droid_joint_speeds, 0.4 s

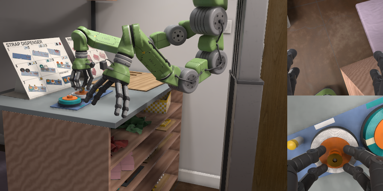R joints -19 60 1 44 132 131 92, 665 0 66, 0 1 -100, 52 85 0, 28, tips 19 -22 147, 18 22 147, -18 22 147, -18 -22 147. L joints 45 -12 68 75 130 135 -130, 425 542 133, 30 30 -91, 82 -57 8, 126, tips 18 74 147, 18 -74 147, -18 -74 147, -18 74 147. Torso joints 668. Base. Camera 182 1621 449, 10 -96 -24, -99 -11 3

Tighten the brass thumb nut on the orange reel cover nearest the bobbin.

[0.02, 0.05, -0.04, -0.03, 0.04, -0.08, 0.18, 0.73, 0.000, 0.000, 0.000, 0.000, 0.000, 0.000, 0.000, 0.000, 0.000, 0.000, 0.000, 0.000, 0.00, 0.00, 0.00, 0.00, 0.00, 0.00, 0.00, 0.00, 0.000, 0.000, 0.000, 0.000, 0.000, 0.000, 0.000, 0.000, 0.000, 0.000, 0.000, 0.000, 0.000, 0.000, 0.000, 0.000]
